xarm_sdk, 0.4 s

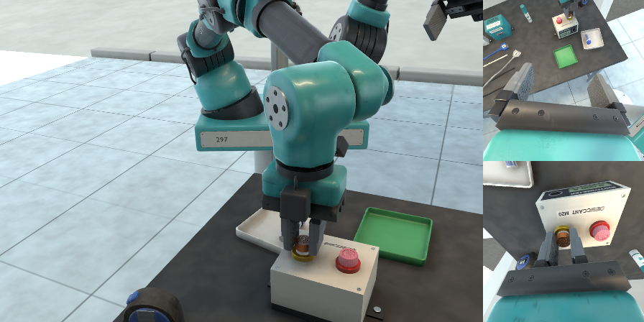R 792 26 97, 0 1 -100, 33 94 1, 22. L 485 302 315, 67 -50 -55, -71 -66 -26, 94. Camera 1275 -5 450, -89 -8 -44, -7 100 -5
right.set_servo_cartesian([791.8, 26.4, 97.5, 179.6, 0.1, 160.6])
right.set_gripper_position(203)
left.set_servo_cartesian([484.8, 302.1, 314.5, -154.6, -52.3, -67.7])
left.set_gripper_position(850)

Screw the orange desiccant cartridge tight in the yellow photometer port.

right.set_servo_cartesian([792.0, 26.5, 97.7, 179.9, -0.3, 111.9])
right.set_gripper_position(0)
